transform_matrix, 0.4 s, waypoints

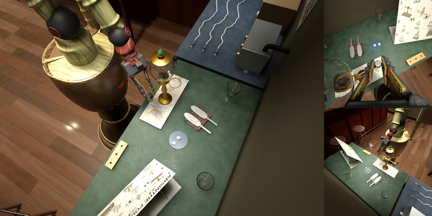R 423 -64 1113, 46 -26 -85, -49 -87 0, 22. Base. Camera 701 -433 1862, -23 39 -89, 91 40 -6
matrix: 0.742 -0.492 0.456 0.423 -0.417 -0.871 -0.261 -0.064 0.525 0.003 -0.851 1.113; gripper: 0.022
base: 0.000 0.000 0.000

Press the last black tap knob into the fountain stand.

matrix: 0.749 -0.485 0.452 0.423 -0.415 -0.875 -0.251 -0.064 0.517 0.001 -0.856 1.112; gripper: 0.036
